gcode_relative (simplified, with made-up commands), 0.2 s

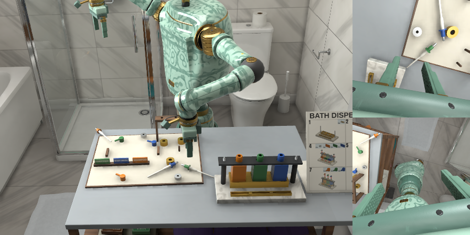R 443 -118 418, -1 0 -100, 0 -100 0, 110. L 373 574 153, -1 -1 -100, -40 -92 1, 43. Base. Camera 945 1614 1032, -38 -76 -53, -88 47 -3

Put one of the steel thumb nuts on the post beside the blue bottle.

T2 G91 G1 X20.9 Y-16.6 Z-35.6 A0.2 B0.5 C1.0 S43.1
